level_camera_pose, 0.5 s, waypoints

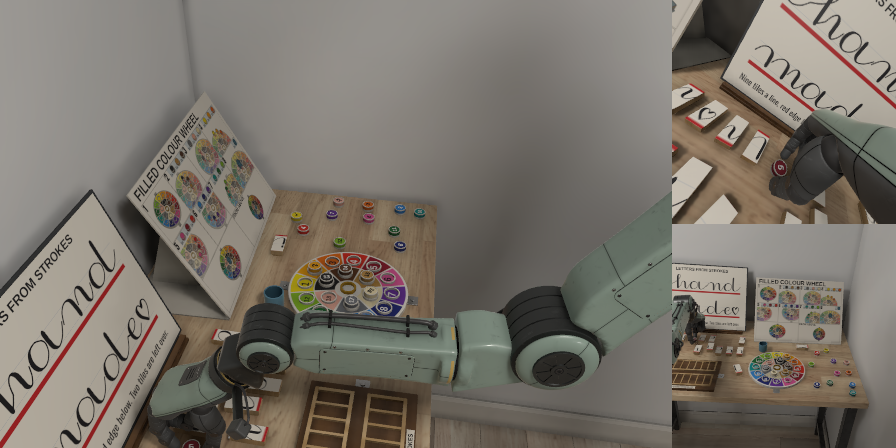R -199 792 532, 0 100 0, -98 0 18, 19, tips 19 30 149, 20 83 150, 8 53 90, -14 48 80. Base. Camera 815, 1 59 81, 100 -2 0
R450698383500600500402500518019t500500500i500500500m500500500r500500500 B500500500

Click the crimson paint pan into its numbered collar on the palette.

R450695383500600500402500518000t501510499i502487498m500500498r500500498
